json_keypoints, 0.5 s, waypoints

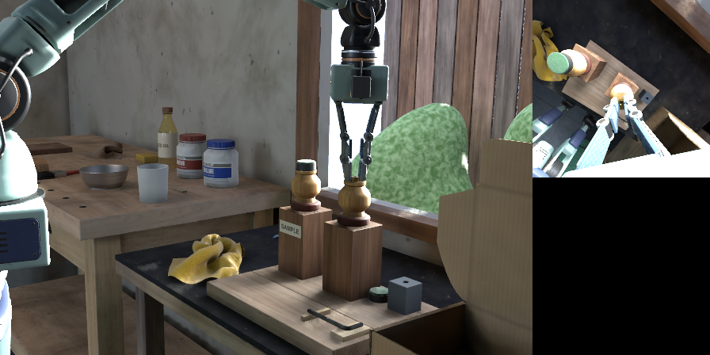R 630 1 1058, -1 0 -100, 89 -45 -1, 12. Base. Camera 37 -978 1260, 39 90 -19, 92 -39 1
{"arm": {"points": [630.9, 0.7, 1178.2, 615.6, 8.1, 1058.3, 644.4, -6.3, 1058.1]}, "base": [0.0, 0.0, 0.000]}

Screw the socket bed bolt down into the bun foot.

{"arm": {"points": [630.7, 0.6, 1178.2, 619.9, 21.6, 1058.3, 640.1, -19.9, 1058.1]}, "base": [-0.6, 0.0, 0.000]}
